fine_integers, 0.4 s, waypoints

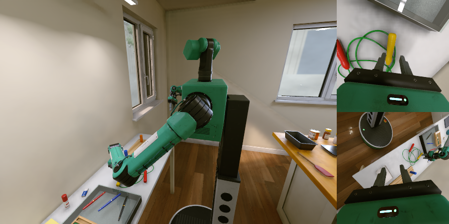R 355 -423 1203, -6 53 -85, 30 82 49, 40. L 612 119 865, 1 0 -100, 98 20 1, 40. Base. Camera 20 804 1606, 28 -91 -31, -96 -29 -1
35495,-42281,120349,-4154,-28575,-8043,4043,61203,11923,86522,19832,24283,49,4020,0,0,0

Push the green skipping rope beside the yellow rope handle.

35460,-42283,120361,-4153,-28581,-8047,4043,59665,8844,91112,26188,17395,-2,4020,-8,-12,-1
